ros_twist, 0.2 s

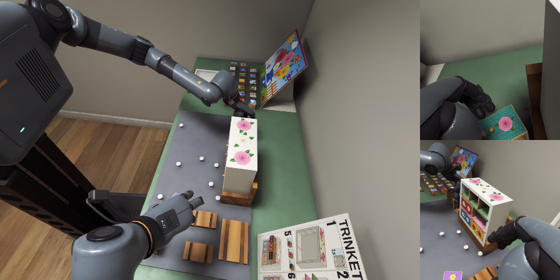R 454 -178 240, -21 37 -91, 87 49 0, 96, tips 17 -11 122, 29 103 125, 6 106 125, -13 40 67. L 663 220 96, -6 -29 -95, -93 -34 16, 58, tips 17 -10 124, 27 -84 125, 6 -84 124, -13 -40 67. Base. Camera 547 -357 719, -1 64 -77, 100 4 2

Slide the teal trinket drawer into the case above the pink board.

right_twist: {linear: {x: 0.000, y: 0.000, z: 0.000}, angular: {x: 0.00, y: 0.00, z: 0.00}}
right_gripper: {position: 0.096}
right_thumb: {thumb_x: 0.000, thumb_y: 0.000, thumb_z: 0.000}
right_index: {index_x: 0.000, index_y: 0.000, index_z: 0.000}
right_middle: {middle_x: 0.000, middle_y: 0.000, middle_z: 0.000}
right_ring: {ring_x: 0.000, ring_y: 0.000, ring_z: 0.000}
left_twist: {linear: {x: -0.002, y: 0.001, z: -0.030}, angular: {x: 0.00, y: 0.00, z: 0.00}}
left_gripper: {position: 0.058}
left_thumb: {thumb_x: 0.000, thumb_y: 0.000, thumb_z: 0.000}
left_index: {index_x: 0.000, index_y: 0.000, index_z: 0.000}
left_middle: {middle_x: 0.000, middle_y: 0.000, middle_z: 0.000}
left_ring: {ring_x: 0.000, ring_y: 0.000, ring_z: 0.000}
cmd_vel: {linear: {x: 0.000, y: 0.000}, angular: {z: 0.00}}
